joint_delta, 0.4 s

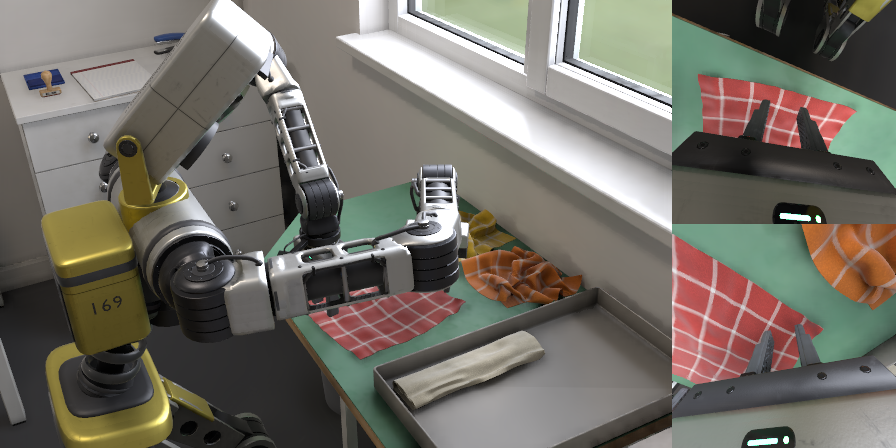R joints 93 17 -99 77 -85 83 6, 504 -57 39, 0 0 -100, 80 -61 0, 31. L joints 125 1 -123 116 115 -50 103, 300 -16 44, 0 0 -100, -14 99 0, 39. Torso joints 296. Base. Camera -143 -1078 875, 35 79 -50, 90 -43 -5

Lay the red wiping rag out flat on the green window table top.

R493463497475500495649506 L488494493492490505494500 B500500500
